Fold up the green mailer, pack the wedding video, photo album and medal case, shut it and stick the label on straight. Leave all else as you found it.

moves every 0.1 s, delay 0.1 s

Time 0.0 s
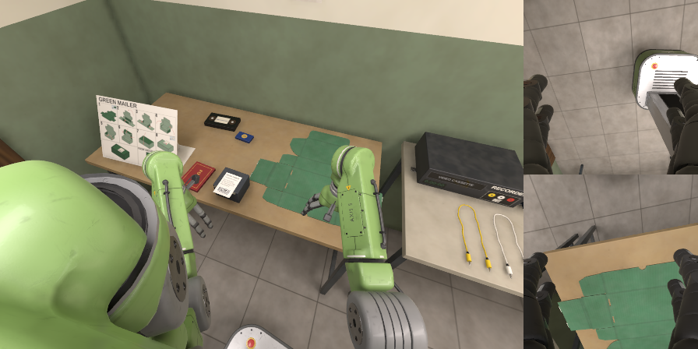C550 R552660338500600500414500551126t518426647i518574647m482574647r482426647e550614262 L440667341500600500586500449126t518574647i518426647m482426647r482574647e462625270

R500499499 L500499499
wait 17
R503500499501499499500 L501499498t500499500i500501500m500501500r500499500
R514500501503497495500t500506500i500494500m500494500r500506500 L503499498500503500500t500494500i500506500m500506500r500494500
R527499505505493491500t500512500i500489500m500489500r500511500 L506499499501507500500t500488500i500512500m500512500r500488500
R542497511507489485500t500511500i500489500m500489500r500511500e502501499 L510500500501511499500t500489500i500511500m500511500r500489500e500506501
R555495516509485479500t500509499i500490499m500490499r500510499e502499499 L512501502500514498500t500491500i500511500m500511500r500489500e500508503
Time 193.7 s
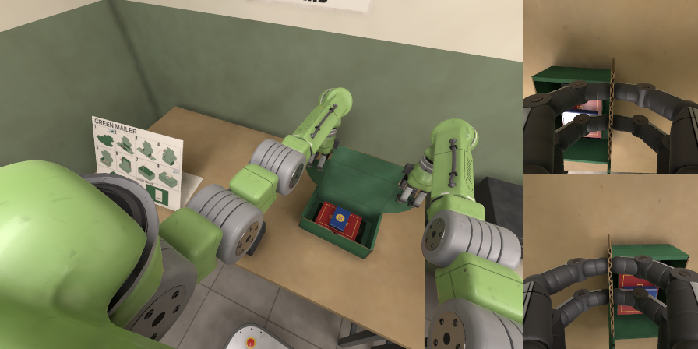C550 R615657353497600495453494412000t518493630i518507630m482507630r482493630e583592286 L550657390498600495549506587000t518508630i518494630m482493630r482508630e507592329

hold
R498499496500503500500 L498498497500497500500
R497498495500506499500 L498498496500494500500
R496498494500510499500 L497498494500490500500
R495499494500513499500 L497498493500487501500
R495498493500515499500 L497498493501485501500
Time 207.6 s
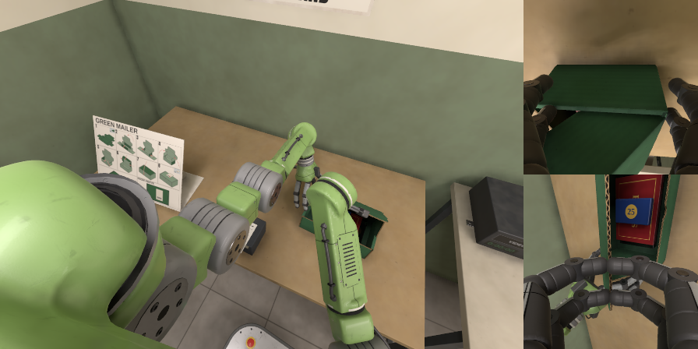C550 R552644345530580552459560431000t518491630i518504629m482505629r482492630e544633247 L547684377522593471559511580120t518568647i518432646m482430646r482570646e498607329

R501508499502500498500 Lm500504502r500496501
R501508500502500499500 Lm500505502
R501508500502500498500t500501499 Lr500495501
R501508500502500498500 Lm500506502r500494502
R501508500502500499500 Lr500493502
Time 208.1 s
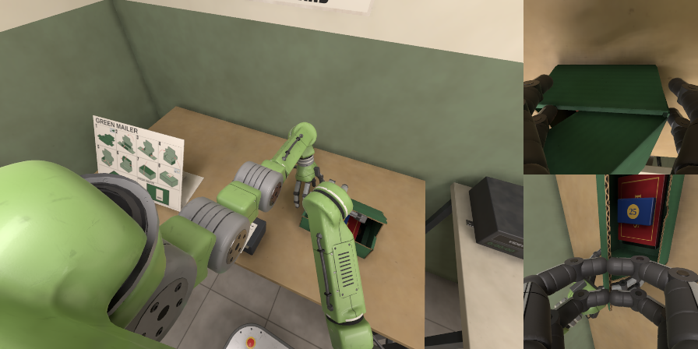C550 R552645344533577556461564434000t518491630i518504628m482505628r482492630e544635244 L547684377522593471559511580120t518568647i518432646m482430646r482571645e498607329

R501509500502500499500i500500501 Lr500492502
R501509500502500498500t500501500 Lm500506503
R501509500502500498500 Lr500491503
R502509501502501498500t500501500 Lm500507503r500490503
R502509502502501498500t500501500 Lr500489503
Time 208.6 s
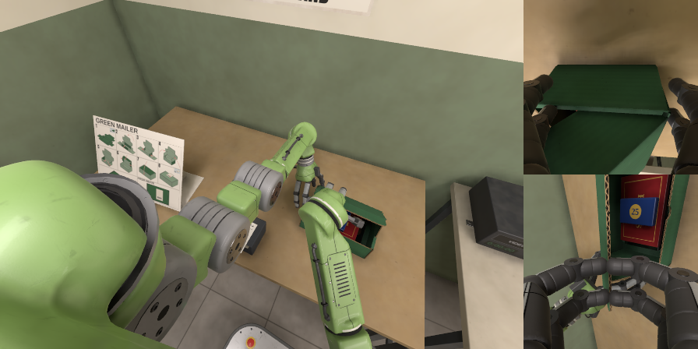C550 R551647344535573559463569437000t518491629i518504628m482505628r482492630e544637240 L547684377522593471559511580120t518568647i518432646m482430646r482572645e498607330

R503509503502500499500t500501500 Lr500488503
R503510504502500499500t500501500 Lm500508502r500487503
R503511504502500498500t499500500 Lr500486504
R502513503502500498500t500507496i500491496m500489496r500515492 Lr500484504
R502515503502500498500t500514491i500482488m500480488r500524483 Lr500483505
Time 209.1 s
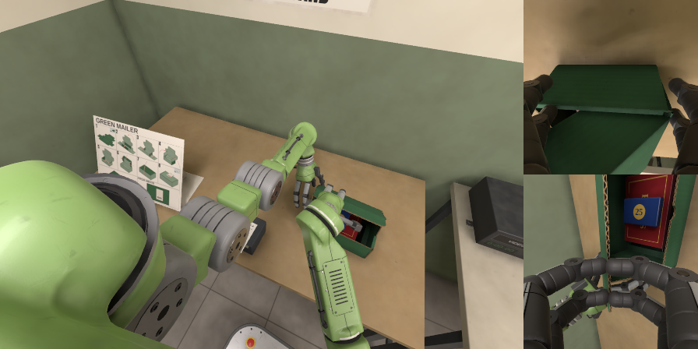C550 R552648344537568563465573441000t518491629i518503627m482504627r482491630e544639237 L547684377522593471559511580120t518568647i518432646m482431646r482574645e498607330

R502516502502500498500t500518487i500477483m500476483r500529477 Lr500481505
R501517502503500498500t500518488m500477484r500529478 Lm500508502r500480505
R501515503502501498500i500476483m500476483 Lr500479505
R501508502501501499500t501514491i500478484m500478484r500524483 Lm500509503r500479505
Rt501512492i500480486m500480487r500521486 Lm500511503
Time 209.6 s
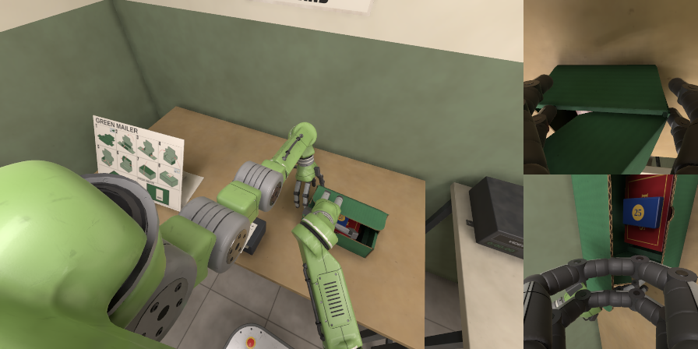C550 R551654343539564566468577445000t518494628i518503628m482503628r482494629e544641232 L547684377522593471559511580120t518568647i518432646m482429646r482569646e498607329

R500501500t500510494i500483489m500483490r500518489 Lm500513504
Rt500508496i500486492m500486493r500515492 Lm500514504
Rm500487493 Lm500514504
Rt500509495m500486492r500516491 Lm500515504r500485503
Rt500510494i500485491m500485491r500517490
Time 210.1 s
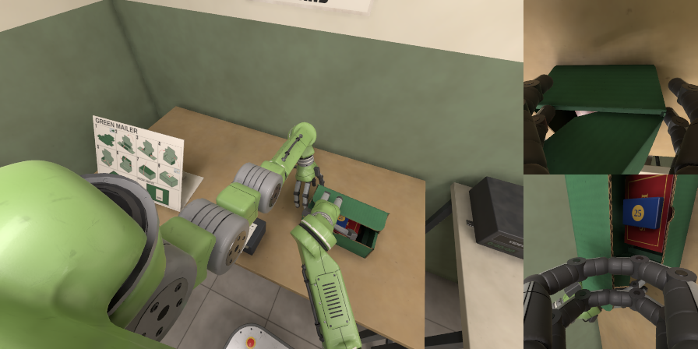C550 R551654343540563567468578446000t519493630i518504629m482504629r482494630e544641231 L547684377523593472559510580120t518568647i518432646m482429645r482567647e497608329

Rt500506497i500491495m500491495r500511494 Lm500516504
R501502501t500501499i500497499m500497499r500505498 Lm500517505r500486503
R503507503502499499500t500499499i500499499m500499499r500503498
R505513506504499497500i500499499m500499499r500503498 Lm500518505
R506519508505499497500r500503498
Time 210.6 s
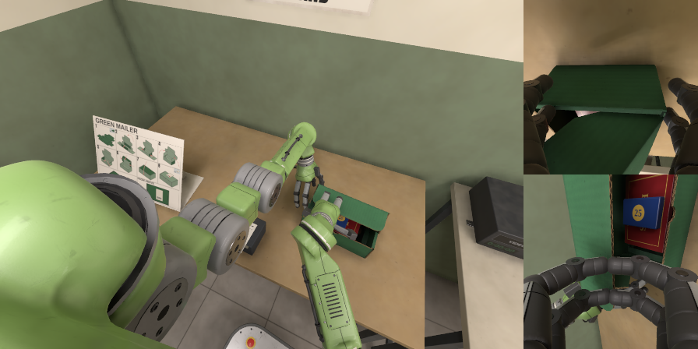C550 R552655344539562568469578446000t519492630i518504629m482505629r482493631e545642231 L547684377523593472559510580120t518568647i518432646m482429646r482567647e497608329

R507523509506499497500i500499500m500499500 Lm500519504r500487503
R508524510505500497500m500498500
R509523511m500499500r500503498 L499508496
R509521513 Lm500520504
R509519515r500502499 Lr500488503
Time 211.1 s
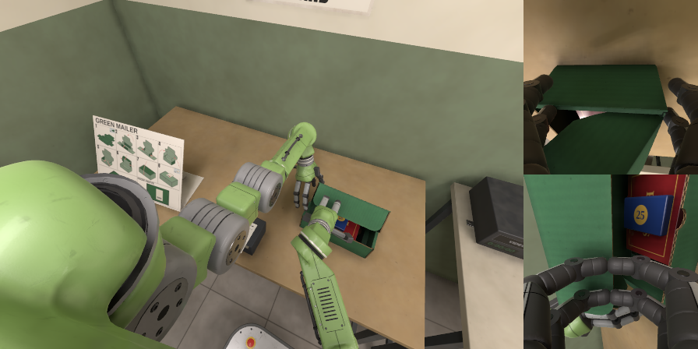C550 R555666349542555572473584453000t519491630i518504629m482505629r482493630e545644229 L547684377522593471559511580120t518568647i518432646m482430646r482567647e497607329

R508516513499500501500t500504498i500495497m500494497r500506497
R507511509498500501500t500506497i500492495m500491495r500509495 L500508497502500499500m500520505
R502503501t500506497i500491495m500490495r500510495
R496494493t500507497i500491495m500490494r500511494 Lm500521505r500489503
R492487485i500490495m500489494r500512494
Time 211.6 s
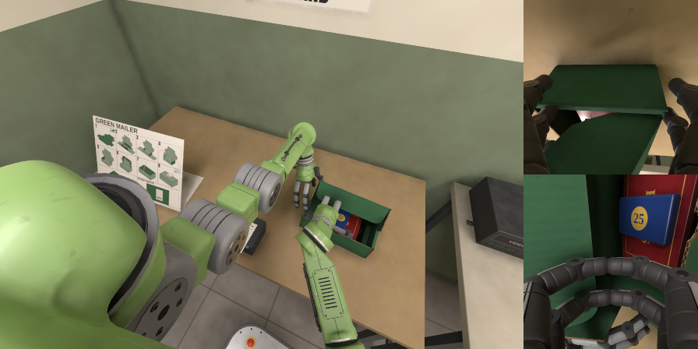C550 R558672354542556572472583451000t519492629i518504629m482505629r482494630e545644233 L547684377523593471559510580120t518568647i518432646m482430646r482566647e497608329

R489482481499500501500t500508496i500489494m500487493r500513493 Lm500523505r500491502
R488479480498500501500t500508495i500488493m500486492r500514492
R489478481498500501500t500507496i500490494m500488493r500512493 Lr500491502
R490477483496500502500t500502499i500496498m500494497r500506497 Lm500523504r500491502
R491476484495500503500t500500499i500499499m500497498r500503498 Lm500524504r500492502
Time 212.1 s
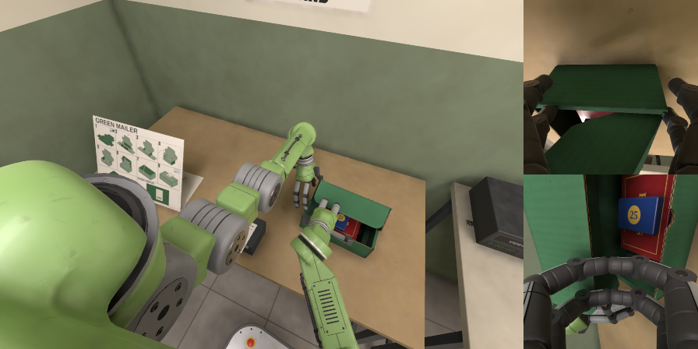C550 R553663345541558571472582450000t519493630i518504630m482505630r482494631e546643227 L547684377523593471559511580120t518568647i518432646m482430646r482566647e497608329

R493479487495500503500t500500499
R495484491496500503500t500500499i500499499m500498498r500503498
R498491495497500502500r500503498 Lr500492501
Lm500524504
R500499500
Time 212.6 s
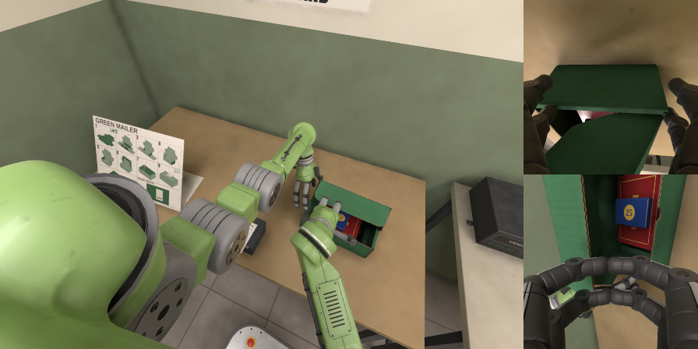C550 R550655339538565566468576444000t519491630i518505630m482506630r482493631e545641228 L547684376523593471559511580120t518568647i518432646m482431646r482567647e497608329

Lm500525505r500492502
Rr500502498
Rt500502499i500498499
R501498499499500501500t500500501i500501501m500500501r500500501 Lr500492502
R501493500497500502500t500489509i500513509m500513509r500487509 Lm500525505
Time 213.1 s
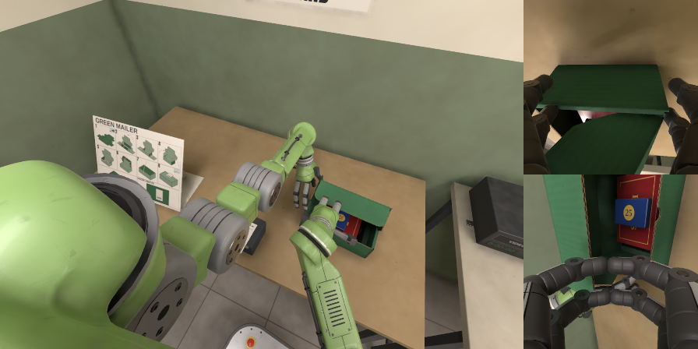C550 R549654339538565566468576443000t519491630i518505630m482506630r482493630e545641228 L547684376522593470559511580120t518568647i518432646m482431646r482568646e497607329

R501487501494501503500t500474513i500530513m500530513r500471513e497496517 Lr500492502
R501482501491501505500t500467512i500537513m500537512r500464512e496491525
R501478502489500506500t500477506i500527507m500527506r500474506e497487529 Lm500526505r500493503
R502480502489500506500m500513502r500487502e498486530
R504485502490500506500i500504500r500497500e500486527
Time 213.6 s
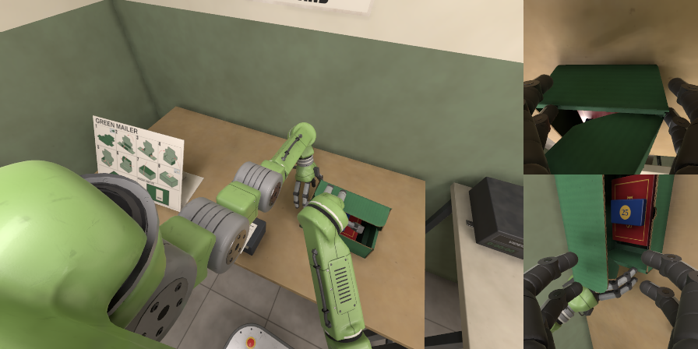C550 R550646339532577555462564433068t519458645i518541645m482543645r482457645e544638238 L547685376522593470559511580120t518568647i518432646m482431647r482568647e497607329

R506490504490500506500e502485523 Le498510494
R509495506490500506500 Lm500526504r500492502
R512497508489500506500m500499500
R513497509488500507500
R514498509487500507500t500501500r500501500 Lr500492501
